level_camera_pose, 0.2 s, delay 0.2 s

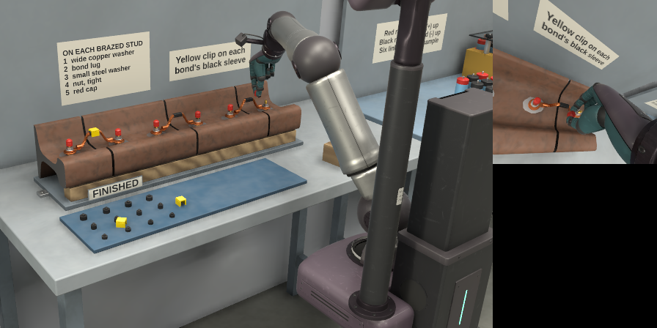R 56 575 1774, -1 100 -1, -32 1 95, 2, tips 16 35 125, 16 59 126, 6 44 64, -10 42 58, -22 41 52. Base. Camera 1539, 2 41 91, 100 -4 0
R514644693499600499468501595002t500500500i500500500m500500500r500500500l500500500 B500500500

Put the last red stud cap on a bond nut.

R521649708499600500486500599000t501510497i502490497m500500501r500499500l501500500
